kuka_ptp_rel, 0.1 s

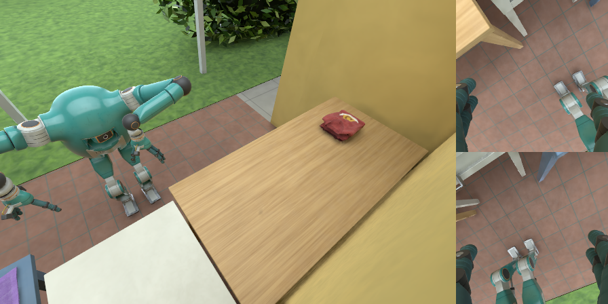R joints 125 103 -82 121 -72 90 -19, 425 -334 910, 1 0 -100, -43 -90 -1, 126, tips 0 -75 145, 12 74 146, -12 74 146. L joints 139 75 -90 128 -75 81 -44, 422 145 908, 11 0 -99, -57 -82 -6, 126, tips 0 75 145, 12 -74 147, -12 -74 147. Torso joints 340. Base. Camera 1186 64 1763, -51 39 -76, 59 81 2

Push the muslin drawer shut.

END
